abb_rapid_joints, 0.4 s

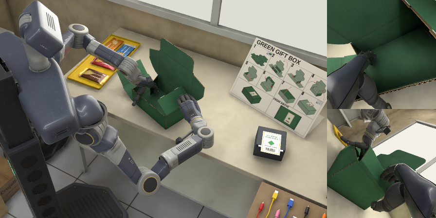R joints 47 40 -54 66 115 -71 -107, 563 -128 89, 45 64 -63, -6 72 69, 67, tips 15 6 125, 20 87 125, 4 88 125, -12 88 122, -28 90 109. L joints 30 77 -99 97 52 -76 91, 481 66 31, -19 -17 -97, -94 -25 23, 96, tips 15 37 106, 21 -129 107, 4 -131 108, -16 -131 104, -31 -125 83. Torso joints 512. Base. Camera -227 -1014 1263, 43 56 -71, 81 -59 2
T_ROB_R: MoveAbsJ [47.2,40.2,-53.7,66.2,115.4,-71.2,-107.1], vmax, fine, tool0;
T_ROB_R: g_MoveTo 66.6;
T_ROB_R: Set_thumb [15.0,5.9,124.7];
T_ROB_R: Set_index [20.4,87.2,125.3];
T_ROB_R: Set_middle [3.8,88.0,125.3];
T_ROB_R: Set_ring [-12.4,88.2,121.8];
T_ROB_R: Set_little [-27.5,89.9,109.0];
T_ROB_L: MoveAbsJ [30.1,76.5,-98.9,97.3,51.6,-76.0,91.2], vmax, fine, tool0;
T_ROB_L: g_MoveTo 96.0;
T_ROB_L: Set_thumb [15.0,36.6,105.9];
T_ROB_L: Set_index [20.9,-129.2,107.2];
T_ROB_L: Set_middle [4.0,-131.1,107.9];
T_ROB_L: Set_ring [-16.3,-130.7,104.2];
T_ROB_L: Set_little [-30.8,-125.3,83.0];
Set_torso [511.8];
Set_base [0.0,0.0,0.0];

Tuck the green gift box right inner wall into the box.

T_ROB_R: MoveAbsJ [45.6,41.8,-57.9,74.2,105.2,-64.1,-99.0], vmax, fine, tool0;
T_ROB_R: g_MoveTo 67.4;
T_ROB_R: Set_thumb [15.1,5.3,124.7];
T_ROB_R: Set_index [21.4,89.2,125.3];
T_ROB_R: Set_middle [3.9,88.2,125.3];
T_ROB_R: Set_ring [-12.5,88.0,121.8];
T_ROB_R: Set_little [-27.6,90.4,109.1];
T_ROB_L: MoveAbsJ [31.2,74.9,-100.0,96.1,50.9,-72.8,89.7], vmax, fine, tool0;
T_ROB_L: Set_thumb [16.1,34.0,108.3];
T_ROB_L: Set_index [20.9,-129.4,107.1];
T_ROB_L: Set_middle [-2.9,-129.4,108.1];
T_ROB_L: Set_ring [8.8,-128.6,101.6];
T_ROB_L: Set_little [-30.7,-125.5,83.2];
Set_torso [510.6];
Set_base [0.1,0.1,0.0];
